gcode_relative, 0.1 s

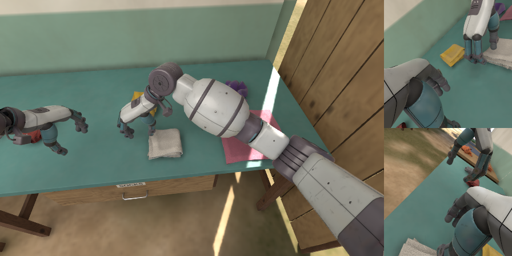R 623 141 890, 1 2 -100, 1 100 2, 51, tips 21 22 153, 30 93 154, 6 94 155. L 576 346 944, 0 0 -100, -92 39 0, 71, tips 21 -13 153, 30 -104 155, 6 -104 155. Base. Head -6 52. Camera 183 -8 1451, 62 -6 -78, -10 -99 0

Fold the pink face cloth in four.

T1 G91 G1 X0.0 Y-0.2 Z6.7 A0.0 B0.0 C0.0 S50.9
T2 G91 G1 X0.0 Y0.0 Z0.0 A0.0 B0.0 C0.0 S70.8
